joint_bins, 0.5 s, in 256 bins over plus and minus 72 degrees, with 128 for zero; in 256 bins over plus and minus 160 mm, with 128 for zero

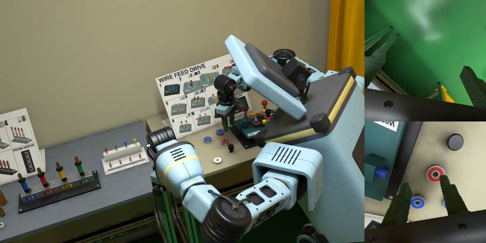R joints 125 40 -91 107 -86 91 -110, 496 -176 91, 0 0 -100, 7 100 0, 42. L joints 27 109 25 116 117 -100 33, 373 421 248, 0 0 -100, 0 100 0, 110. Torso joints 359. Base. Camera -248 1123 1118, 51 -67 -54, -84 -53 -14

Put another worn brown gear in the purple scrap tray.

136 156 135 155 139 137 141 98 128 128 128 128 128 128 128 255 128 128 128 128
